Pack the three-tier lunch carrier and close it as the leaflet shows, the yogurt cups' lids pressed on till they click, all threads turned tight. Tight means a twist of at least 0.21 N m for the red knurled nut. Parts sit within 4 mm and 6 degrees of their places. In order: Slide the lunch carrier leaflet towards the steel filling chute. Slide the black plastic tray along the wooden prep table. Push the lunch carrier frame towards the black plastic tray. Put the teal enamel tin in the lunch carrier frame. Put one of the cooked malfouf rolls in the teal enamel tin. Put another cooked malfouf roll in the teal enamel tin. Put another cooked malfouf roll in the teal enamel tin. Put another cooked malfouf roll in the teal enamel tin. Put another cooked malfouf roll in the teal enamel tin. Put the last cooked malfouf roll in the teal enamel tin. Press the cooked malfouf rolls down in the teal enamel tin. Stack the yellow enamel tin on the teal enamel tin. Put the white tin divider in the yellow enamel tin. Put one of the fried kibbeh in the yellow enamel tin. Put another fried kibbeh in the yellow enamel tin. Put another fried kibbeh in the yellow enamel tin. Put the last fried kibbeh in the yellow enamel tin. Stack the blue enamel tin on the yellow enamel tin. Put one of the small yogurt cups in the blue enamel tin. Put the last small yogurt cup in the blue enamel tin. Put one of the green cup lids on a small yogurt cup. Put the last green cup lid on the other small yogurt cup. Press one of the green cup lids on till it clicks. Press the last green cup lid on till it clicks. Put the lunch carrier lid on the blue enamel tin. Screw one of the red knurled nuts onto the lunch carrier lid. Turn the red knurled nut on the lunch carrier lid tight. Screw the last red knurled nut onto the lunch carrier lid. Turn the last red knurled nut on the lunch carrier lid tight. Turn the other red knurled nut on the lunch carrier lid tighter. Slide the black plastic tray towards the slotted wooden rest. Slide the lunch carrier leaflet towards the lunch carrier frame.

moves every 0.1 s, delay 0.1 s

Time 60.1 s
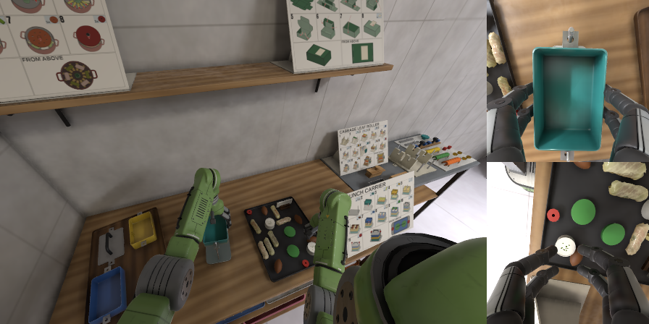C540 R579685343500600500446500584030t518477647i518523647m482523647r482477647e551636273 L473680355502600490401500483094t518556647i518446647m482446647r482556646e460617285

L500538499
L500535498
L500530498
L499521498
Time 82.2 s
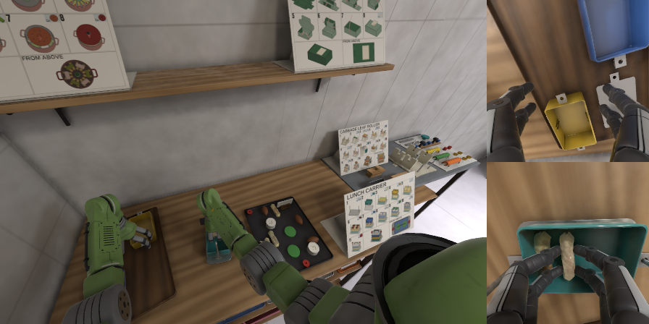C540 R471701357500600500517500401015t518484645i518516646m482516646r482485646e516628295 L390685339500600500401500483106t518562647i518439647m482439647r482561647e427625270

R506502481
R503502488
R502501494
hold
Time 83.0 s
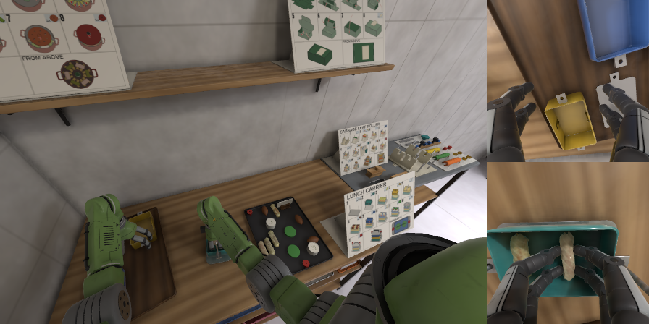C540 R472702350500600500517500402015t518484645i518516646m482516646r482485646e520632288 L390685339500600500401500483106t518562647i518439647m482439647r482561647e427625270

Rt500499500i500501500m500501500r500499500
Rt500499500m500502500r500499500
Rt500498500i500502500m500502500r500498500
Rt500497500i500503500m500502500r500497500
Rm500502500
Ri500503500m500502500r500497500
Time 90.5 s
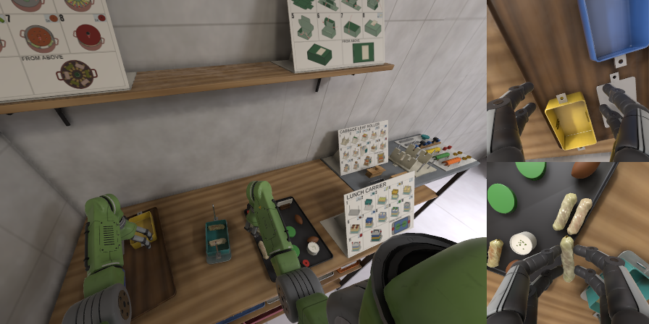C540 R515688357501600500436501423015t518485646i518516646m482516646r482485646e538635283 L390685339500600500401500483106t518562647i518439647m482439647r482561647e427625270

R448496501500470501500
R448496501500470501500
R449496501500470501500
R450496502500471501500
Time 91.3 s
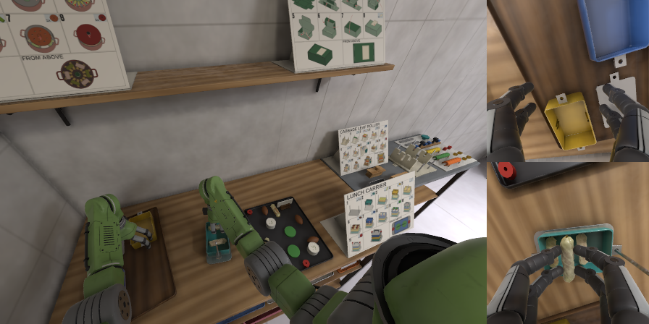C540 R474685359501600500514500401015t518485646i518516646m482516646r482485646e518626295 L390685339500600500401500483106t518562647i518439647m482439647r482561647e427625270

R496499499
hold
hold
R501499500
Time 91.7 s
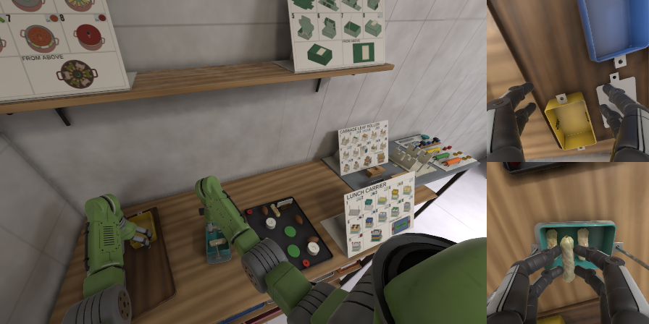C540 R472685359500600500517500402015t518485646i518516646m482516646r482485646e517625296 L390685339500600500401500483106t518562647i518439647m482439647r482561647e427625270

hold
hold
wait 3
R502499499
Rr500503499
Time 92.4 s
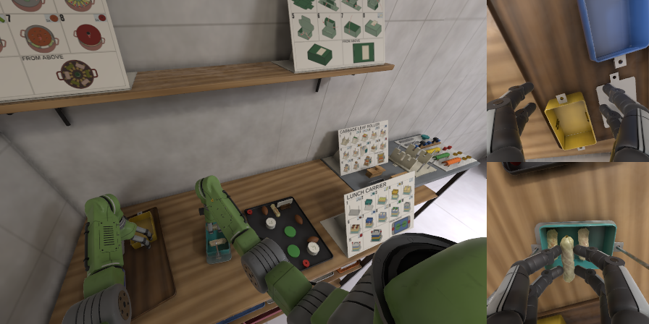C540 R472685359500600500517500401015t518485646i518516646m482516646r482485646e517625296 L390685339500600500401500483106t518562647i518439647m482439647r482561647e427625270

R502499499
hold
hold
R501505499
R501513499
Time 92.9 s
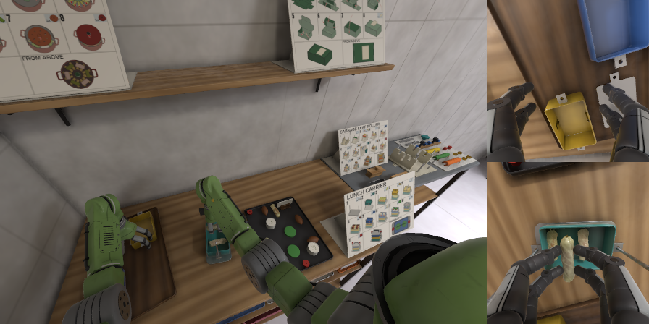C540 R472685359500600500517500401015t518485646i518516646m482516646r482485646e517625296 L390685339500600500401500483106t518562647i518439647m482439647r482561647e427625270

R501523499
R501530499
R501530499501500500500
R501524498
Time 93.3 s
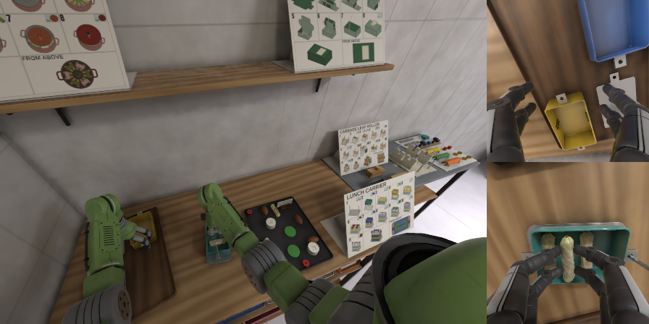C540 R472696359501600500517500401015t518485646i518516646m482516646r482485646e517628296 L390685339500600500401500483106t518562647i518439647m482439647r482561647e427625270

R502513492
R504504486
R505500482
R504499481
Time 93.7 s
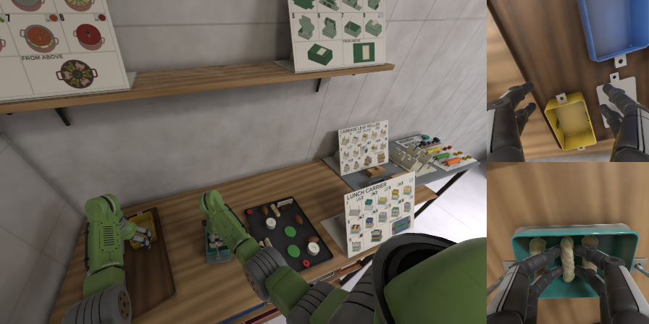C540 R473701356500600501517500401015t518485646i518516646m482516646r482485646e518631293 L390685338500600500401500483106t518562647i518439647m482439647r482561647e427625270

R504499483
R503500487
R502500493
hold
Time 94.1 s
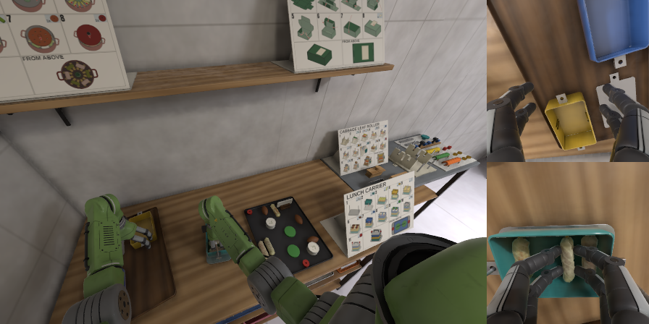C540 R474701350500600501517501401015t518485646i518516646m482516646r482485646e521634288 L390685339500600500401500483106t518562647i518439647m482439647r482561647e427625271

R500500504
R499500510
R498499516
R497499520
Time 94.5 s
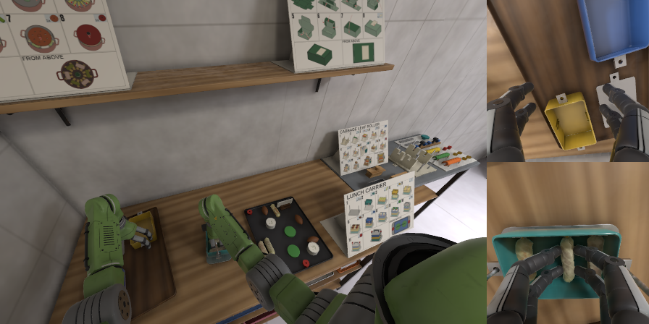C540 R473702354500600500517500401015t518485646i518516646m482516646r482485646e519632291 L390685339500600500401500483106t518562647i518439647m482439647r482561647e427625270

R498500517
R499501510
R500500504
hold
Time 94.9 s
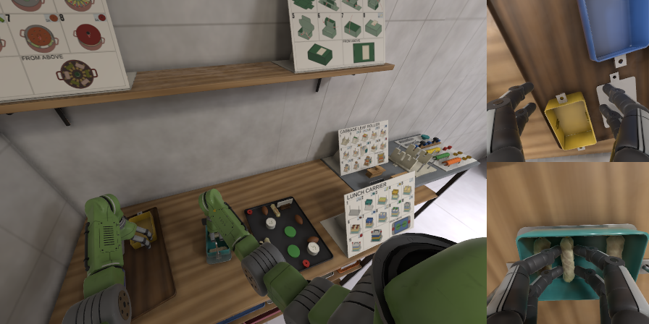C540 R472702359500600500517500401015t518485646i518516646m482516646r482485646e517630296 L390685338500600500401500483106t518562647i518439647m482439647r482561647e427625270

hold
hold
Rt500502499i500496499m500497499r500503500
Rt500501500i500499500m500499500r500501500
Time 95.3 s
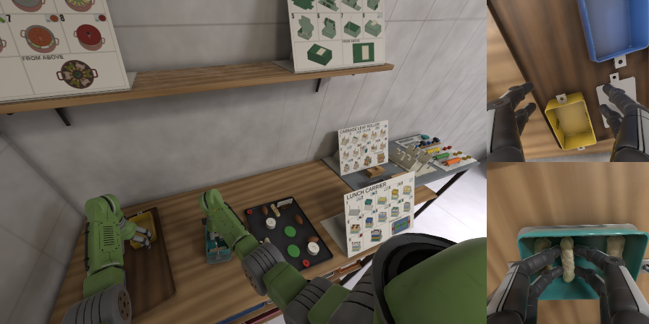C540 R472702359500600500517500401015t518485646i518516646m482516646r482485646e517630296 L390685339500600500401500483106t518562647i518439647m482439647r482561647e427625270

Rt500499500i500501500m500501500r500499500
Rt500499500i500501500m500502500
Rt500498500i500502500m500502500r500498500
Rt500498500i500502500m500502500r500497500
Rt500497500i500503500m500503500r500497500
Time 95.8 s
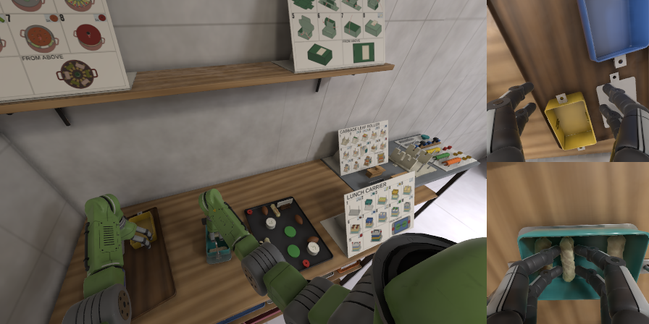C540 R472702359500600500517500401019t518483646i518518646m482518646r482483646e517630296 L390685339500600500401500483106t518562647i518439647m482439647r482561647e427625270

hold
Rm500501500
Rt500499500
Rt500499500
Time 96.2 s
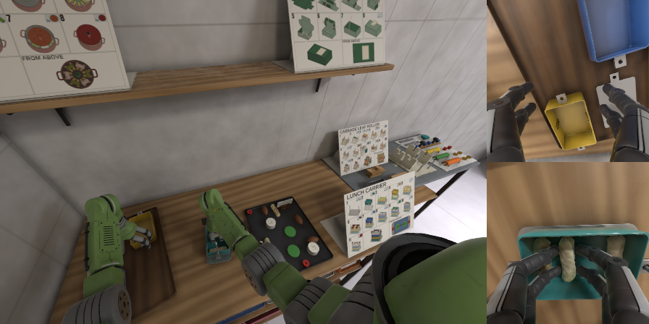C540 R472702359500600501517500401024t518480646i518520646m482521646r482481646e517630296 L390685339500600500401500483106t518562647i518439647m482439647r482561647e427625270

Rr500499500
R501499499
R501494499
R501486499
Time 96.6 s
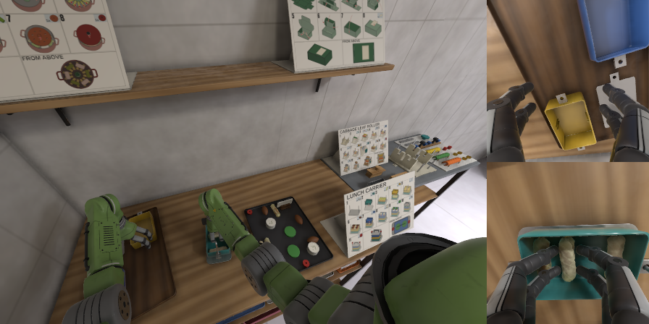C540 R472702359500600501517500401025t518479646i518521646m482520646r482480646e517630296 L390685339500600500401500483106t518562647i518439647m482439647r482561647e427625270

R501473499t500499500r500499500
R502465499i500501500m500501500
R508468502499503500500r500499500
R515477505499508500500r500499500
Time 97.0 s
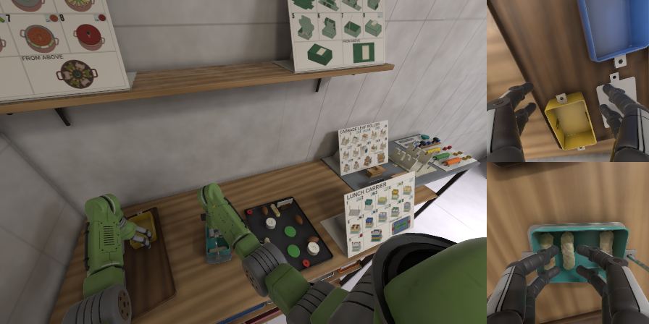C540 R473690359500600501517501401027t518479646i518521646m482521646r482479646e518627295 L390685339500600500401500483106t518562647i518439647m482439647r482561647e427625270

R526489510500515500500
R536499514500520499500
R544504518499524500500
R548504520500527500500
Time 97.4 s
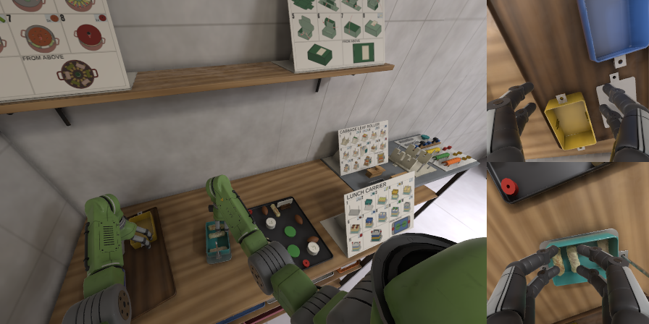C540 R485687364500600501492501400027t518478646i518522647m482521646r482479646e524628297 L390685339500600500401500483106t518562647i518439647m482439647r482561647e427625270

R550504520500528500500
R550505519500528500500
R549504520500528499500
R549504521500528499500
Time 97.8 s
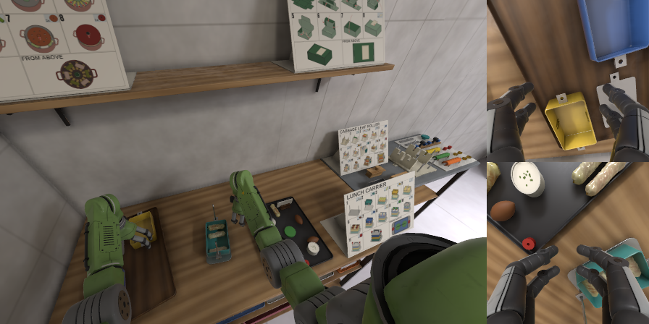C540 R504689372499600500457500410027t518478646i518522647m482521646r482478646e530629299 L390685339500600500401500483106t518562647i518439647m482439647r482561647e427625270

R549504520501528499500
R550504520501528500500
R549504520501527500500
R547503519500526499500
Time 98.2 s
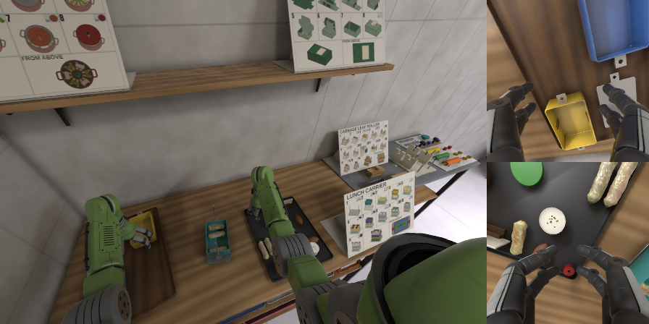C540 R525691381500600500423500436027t518478646i518522647m482521646r482478646e538629304 L390685339500600500401500483106t518562647i518439647m482439647r482561647e427625270

R541503516500523499500
R533502513501519500500
R523501508501513500500
R514499504501508499500
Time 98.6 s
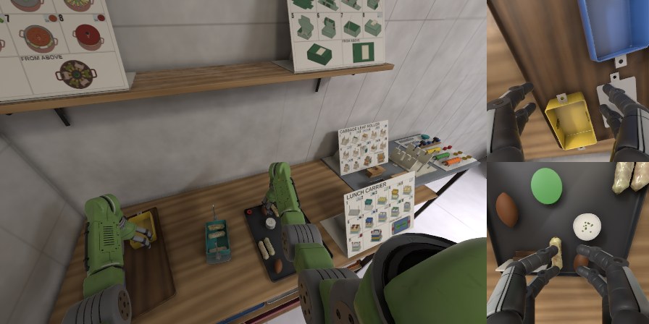C540 R543693389500600500406500466027t518478646i518522646m482521646r482478646e544626311 L390685338500600500401500483106t518562647i518439647m482439647r482561647e426625270

R506499501
R502499499500501500500
R500499499
hold
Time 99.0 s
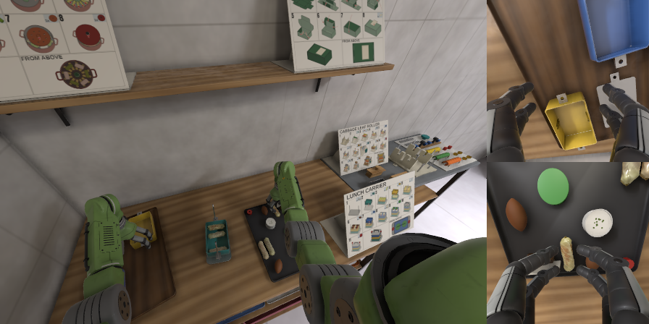C540 R547693390500600500404500474027t518478646i518522646m482521646r482478646e546625313 L390685338500600500401500483106t518562647i518439647m482439647r482561647e427625270

hold
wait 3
R499498498
hold
R499499498
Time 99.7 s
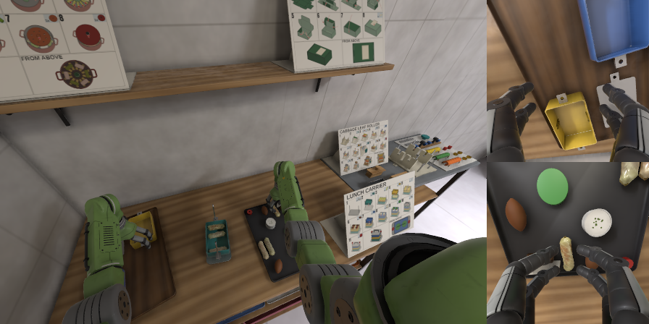C540 R547693390500600500404500474027t518478646i518522646m482521646r482478646e546625313 L390685339500600500401500483106t518562647i518439647m482439647r482561647e427625270

hold
hold
R499502504500498500500
R498505508500497500500
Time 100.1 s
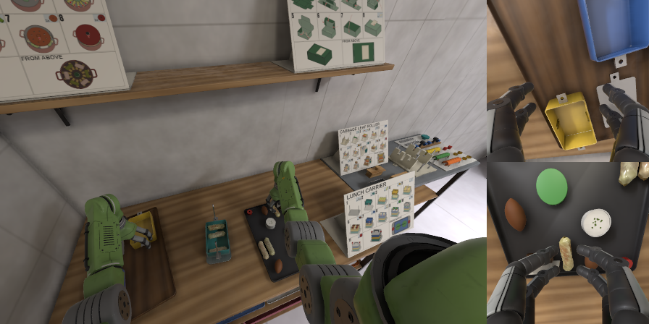C540 R546693391500600500404500472027t518478646i518522646m482521646r482478646e546624314 L390685339500600500401500483106t518562647i518439647m482439647r482561647e427625270

R498509513500496500500
R497513514501495500500
R498515509501496500500
R498516502
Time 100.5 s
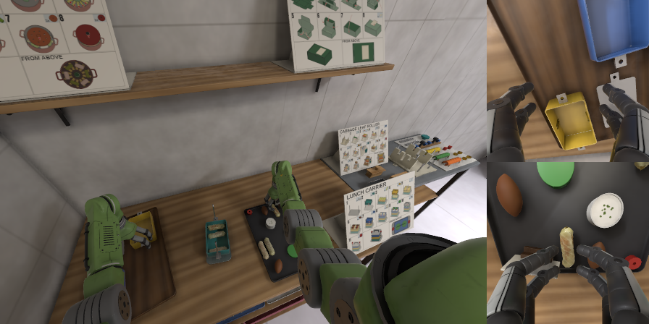C540 R545698396500600500406500467027t518478646i518522646m482521646r482478646e545620319 L390685338500600500401500483106t518562647i518439647m482439647r482561647e427625270

R495510497
R491503495
R494501496
R500501498
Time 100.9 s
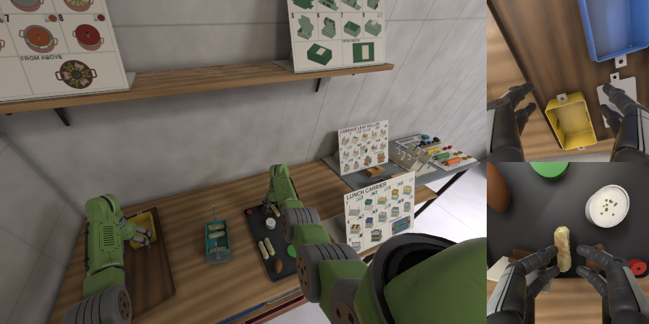C540 R543702396500600500406500466027t518478646i518522646m482521646r482479646e544620321 L390685338500600500401500483106t518562647i518439647m482439647r482561647e426625270

R503503500m500501501r500499501
R504505500
R503504499
hold
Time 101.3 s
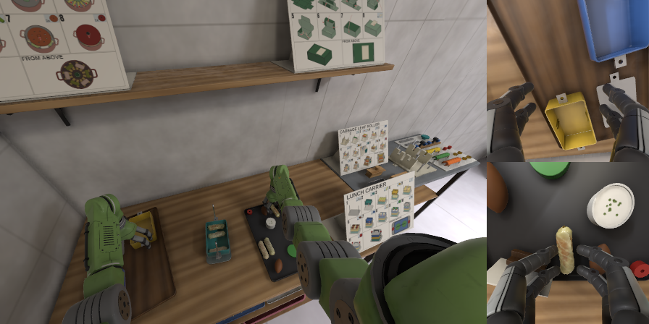C540 R544704396500600500406500467027t518478646i518522646m482522647r482480646e545619322 L390685339500600500401500483106t518562647i518439647m482439647r482561647e427625270

Rr500497501
hold
Rr500496500
hold
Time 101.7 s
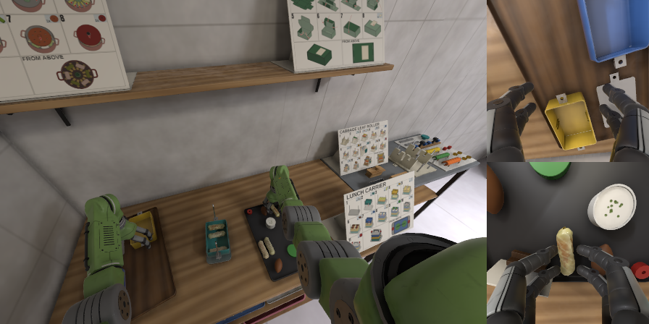C540 R544704397500600501406501467027t518478646i518522646m482522647r482480647e545619322 L390685339500600500401500483106t518562647i518439647m482439647r482561647e427625271

Rm500500499
Rr500496501
Rm500499500r500497501
Rt500505500i500495500m500496500r500503500
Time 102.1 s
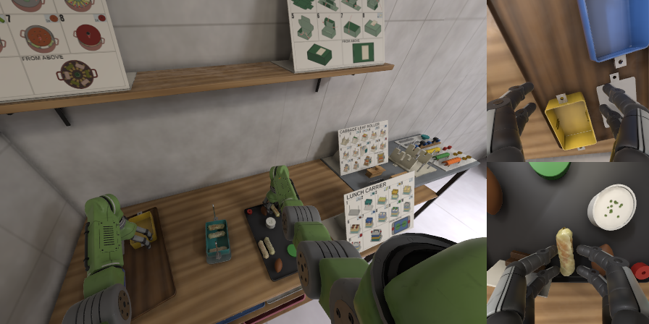C540 R544704396500600501406501467027t518478646i518522646m482522646r482478646e545619322 L390685339500600500401500483106t518562647i518439647m482439647r482561647e427625270

Rr500504500
Rt500505500m500495500r500504500
Rt500505500i500495500m500496500r500504500
Rt500499500i500500499m500496500r500501500
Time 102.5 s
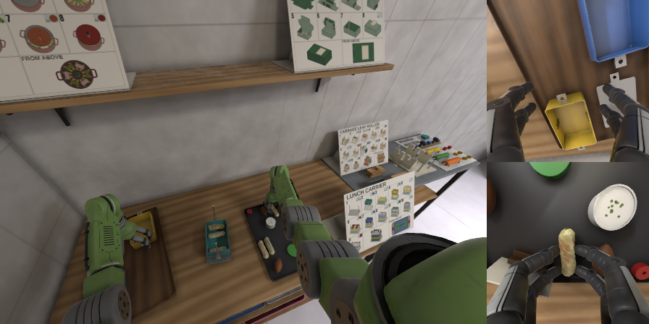C540 R544704396500600500406500467020t518483647i518518647m482518646r482482646e545619322 L390685339500600500401500483106t518562647i518439647m482439647r482561647e427625270

Rt500503499i500495498m500497499r500503499
Rt500505498i500492497m500494498r500506498
Ri500493498
R500495498
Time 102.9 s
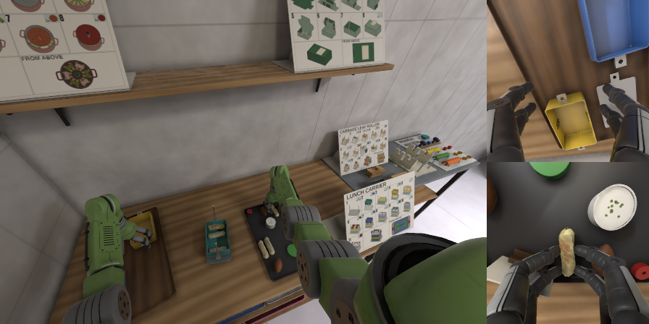C540 R544704396500600500406500466017t518484647i518517646m482516646r482483646e545619322 L390685339500600500401500483106t518562647i518439647m482439647r482561647e427625270

R500489498t500503499i500496499m500497499r500503499
R500478498
R499468497500499500500
R494467494500496500500
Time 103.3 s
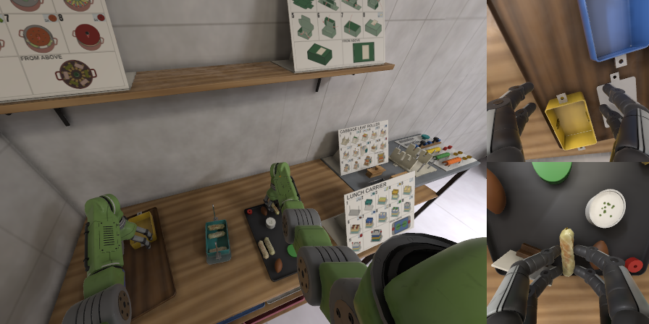C540 R544696396500600501406500466016t518484646i518516646m482516646r482484646e545620318 L390685338500600500401500483106t518562647i518439647m482439647r482561647e427625270

R486475489500492500500m500497499r500503499
R476485483499487499500t500503499i500495499m500496499r500504499
R467493476499481499500m500496498
R460496472499477500500
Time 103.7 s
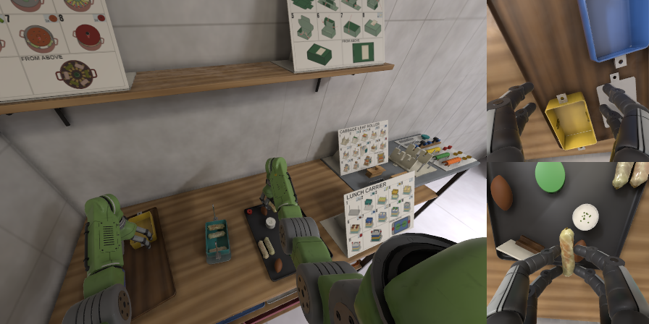C540 R534688390501600501414501449016t518484646i518516646m482516646r482484646e540624312 L390685338500600500401500483106t518562647i518439647m482439647r482561647e426625270

R457497470499475500500i500495498
R456497469499474500500
R456497468499474500500
R456497469499474500500
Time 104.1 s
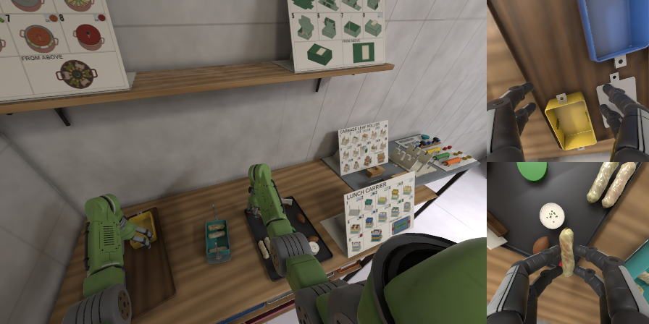C540 R518687379501600501436501423015t518484646i518515646m482515646r482484646e535628304 L390685339500600500401500483106t518562647i518439647m482439647r482561647e427625270

R456497470499475501500
R456497470499475501500
R456497469500475500500
R457497469500475500500i500497500m500498500
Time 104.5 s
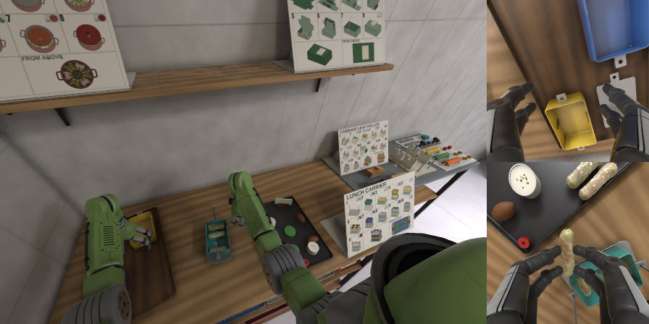C540 R498686366501600500470501405015t518484646i518515646m482515645r482484646e529630296 L390685339500600500401500483106t518562647i518439647m482439647r482561647e427625270

R457497470499474501500i500497499m500497499
R461497473499477501500t500504498i500496499r500504498
R467498476499481500500t500503499r500503499
R476498482500486500500i500497499m500497499
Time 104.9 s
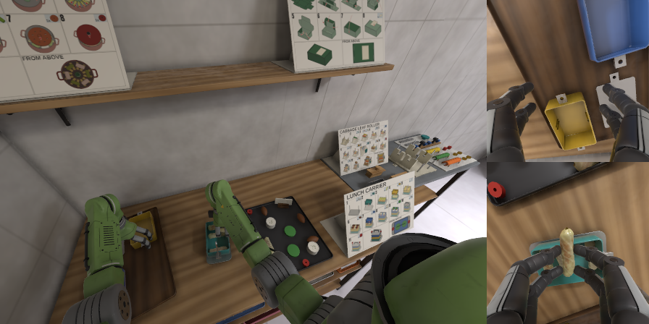C540 R480685354501600500505500400015t518485646i518516646m482516646r482484646e523631290 L390685339500600500401500483106t518562647i518439647m482439647r482561647e427625270

R485498489500491501500t500502499r500502499
R493499494500495501500m500498499
hold
R501499499
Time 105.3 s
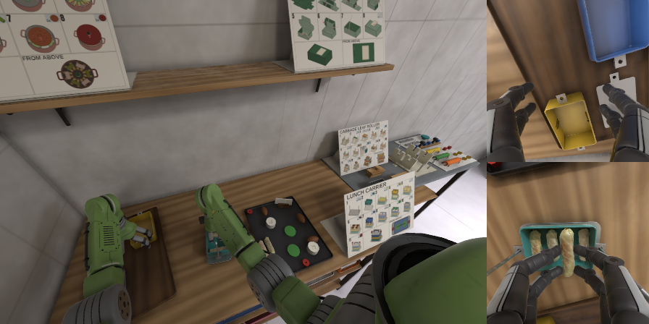C540 R474685350501600501518501402016t518484646i518516646m482516646r482484645e520630288 L390685339500600500401500483106t518562647i518439647m482439647r482561647e427625270

hold
hold
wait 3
R502500500
hold
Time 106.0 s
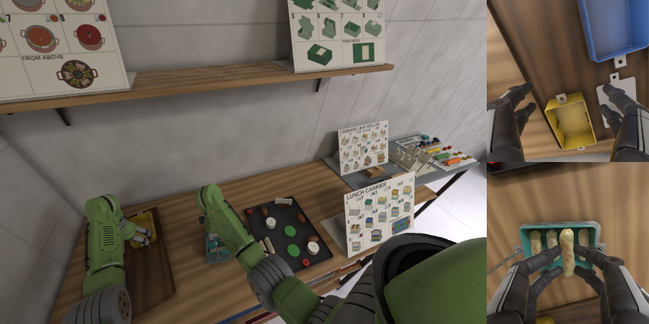C540 R474685350500600501517501402016t518484646i518516646m482516646r482484645e520630288 L390685339500600500401500483106t518562647i518439647m482439647r482561647e427625270

hold
hold
R499504498
R496510498
R494519497
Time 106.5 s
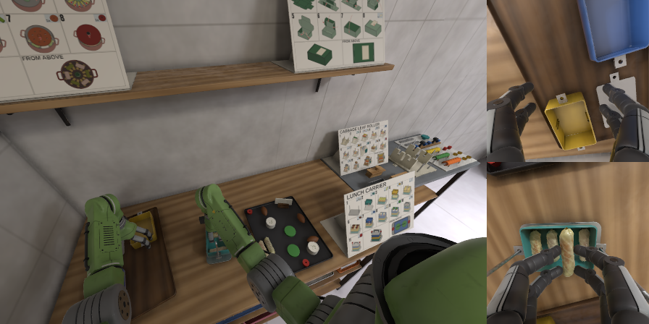C540 R474686350500600501517501402016t518484646i518516646m482516646r482484645e520630288 L390685339500600500401500483106t518562647i518439647m482439647r482561647e427625270

R493527497499499501500
R495529497
R498525499
R500517503501500500500t500503499i500495498m500496499r500503499
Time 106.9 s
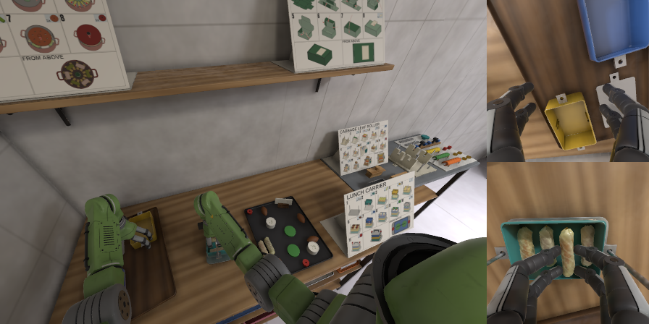C540 R471698349500600499518499402016t518484646i518516646m482516646r482484645e519633289 L390685339500600500401500483106t518562647i518439647m482439647r482561647e427625270

R500507507t500504499r500504499
R500502509
R500499510t500502499i500497499m500498500r500502500
R500499506
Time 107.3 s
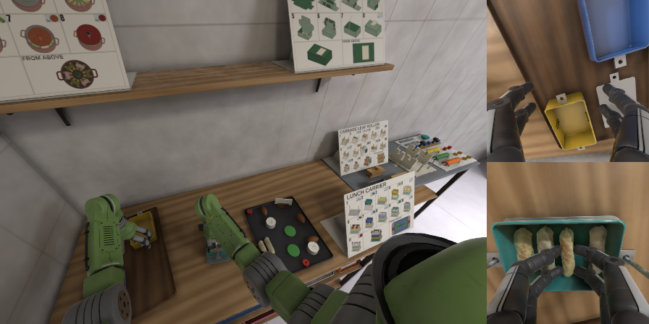C540 R470701352500600500518500402015t518485646i518516646m482516646r482484645e517632291 L390685339500600500401500483106t518562647i518439647m482439647r482561647e427625270

hold
R502499495m500497499
R503499490
R503501488
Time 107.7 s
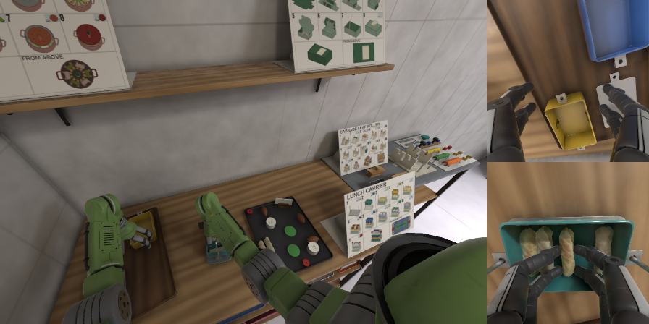C540 R470701353500600500518500402016t518484646i518516646m482516646r482484646e517632292 L390685339500600500401500483106t518562647i518439647m482439647r482561647e427625270

R502502490
hold
hold
hold
